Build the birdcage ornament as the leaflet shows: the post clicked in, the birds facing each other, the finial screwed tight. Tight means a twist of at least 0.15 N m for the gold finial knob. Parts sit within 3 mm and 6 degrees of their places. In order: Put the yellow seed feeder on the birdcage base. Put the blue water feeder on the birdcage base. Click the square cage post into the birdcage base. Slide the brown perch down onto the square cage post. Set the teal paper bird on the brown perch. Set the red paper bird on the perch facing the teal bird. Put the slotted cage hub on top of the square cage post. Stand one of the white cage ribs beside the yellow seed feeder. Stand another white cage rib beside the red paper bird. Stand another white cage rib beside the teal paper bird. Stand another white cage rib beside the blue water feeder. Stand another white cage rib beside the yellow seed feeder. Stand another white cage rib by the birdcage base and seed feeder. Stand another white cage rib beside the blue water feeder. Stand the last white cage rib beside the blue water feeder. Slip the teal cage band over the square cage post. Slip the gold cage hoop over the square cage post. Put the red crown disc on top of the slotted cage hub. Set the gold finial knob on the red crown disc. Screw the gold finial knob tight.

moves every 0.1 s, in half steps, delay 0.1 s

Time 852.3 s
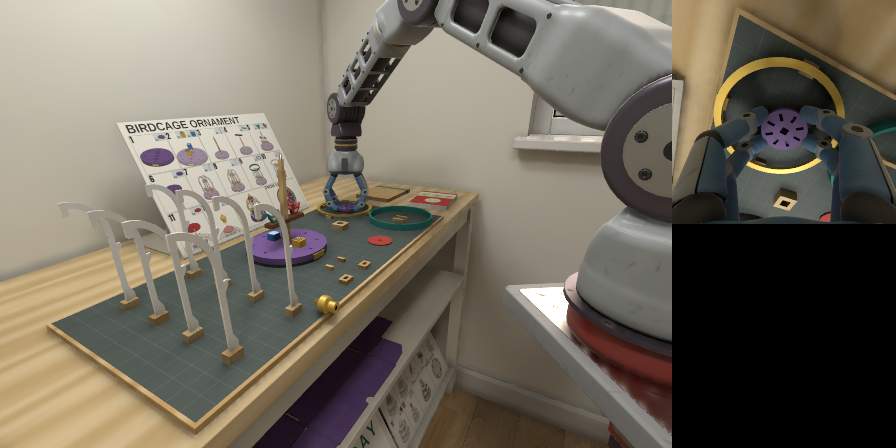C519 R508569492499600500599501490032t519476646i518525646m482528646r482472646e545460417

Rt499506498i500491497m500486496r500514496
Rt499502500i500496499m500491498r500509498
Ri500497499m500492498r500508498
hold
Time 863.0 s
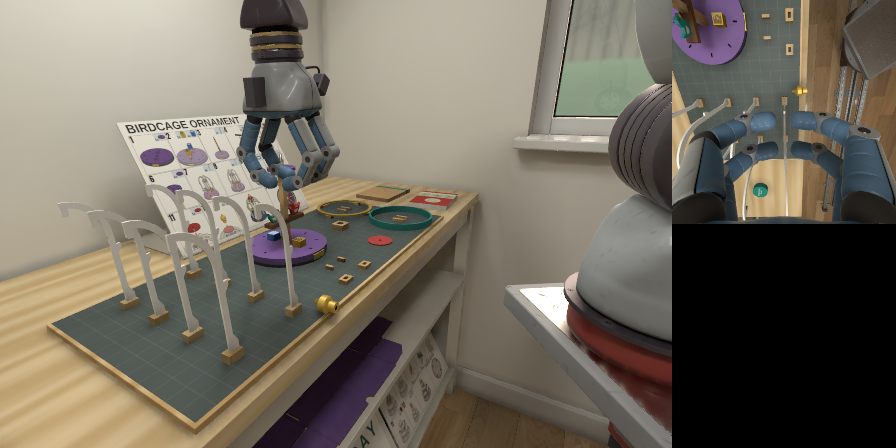C519 R487527369503600505584500446013t518485631i518515631m482514631r482486631e558408342

R500550500498498499500
R500546500t500502500i500499500m500499500r500501500
R500532500500500500500t500506500i500495500m500495500r500505500
R500520500
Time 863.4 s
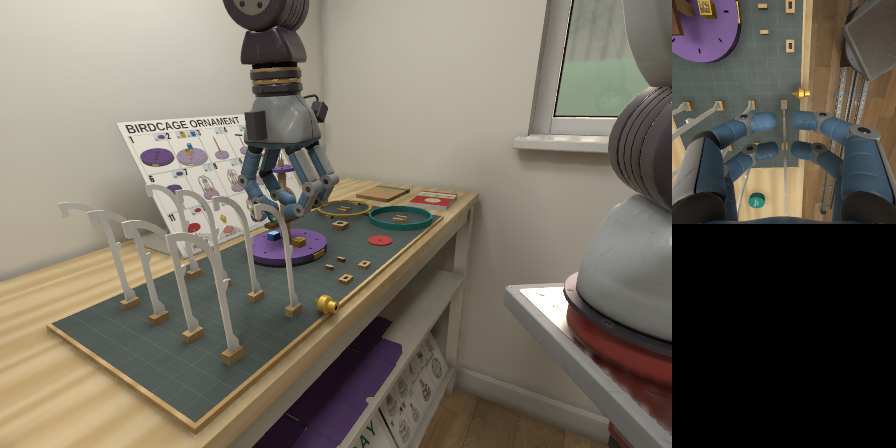C519 R486536369503600504585499447013t518486631i518515631m482514631r482486631e552410344

R500508500t500505500i500495500m500495500r500505500
Rt500504500i500495500m500495500r500505500
Rt500503500i500495500m500495500r500505500
Rt500504500i500495500m500498500r500502500
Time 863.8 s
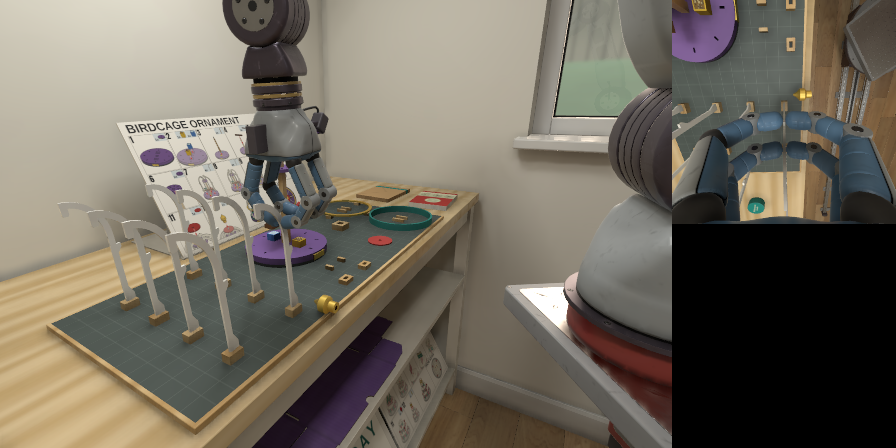C519 R486539369503600504584500446001t518492631i518509631m482509631r482491631e550411345

Rt500503496i500494495m500493495r500507495
R500498500t500506494i500489491m500488491r500512491
R500490500t500501497i500496496m500494496r500506496
R500478506500506500500t500499500i500500499m500498499r500502499
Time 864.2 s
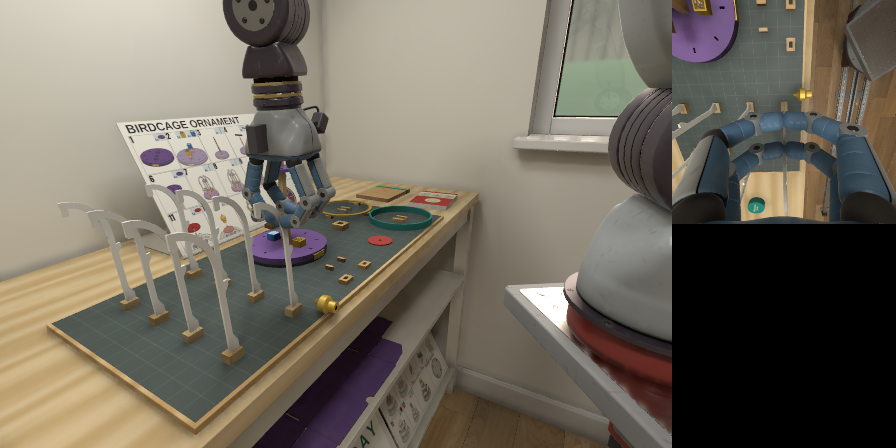C519 R486539369503600504584499446000t518494629i518506629m482507630r482493630e550411345

R502466513500514500500i500501500
R504450528500530500500
R505436545499546502500i500499500
R508436568497564501500t500506496i500490494m500489493r500511493
